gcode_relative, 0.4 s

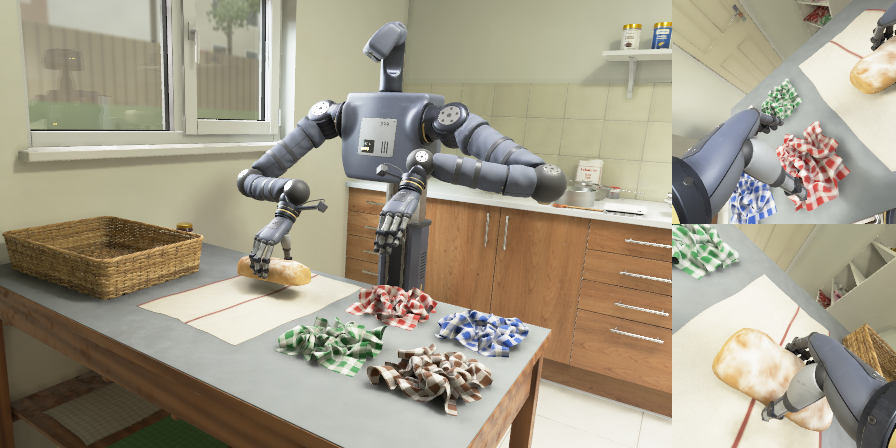R 502 -69 61, 0 0 -100, 100 0 0, 87, tips 15 -9 124, 21 93 126, 4 93 126, -13 93 121, -27 90 109. L 402 219 162, 0 0 -100, -100 1 0, 96, tips 15 12 123, 21 -106 124, 4 -106 125, -13 -107 122, -28 -104 102. Base. Camera 1492 786 463, -81 -55 -21, -56 82 4

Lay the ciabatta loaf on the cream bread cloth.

T1 G91 G1 X4.8 Y8.0 Z-8.4 A0.0 B0.0 C0.0 S72.8
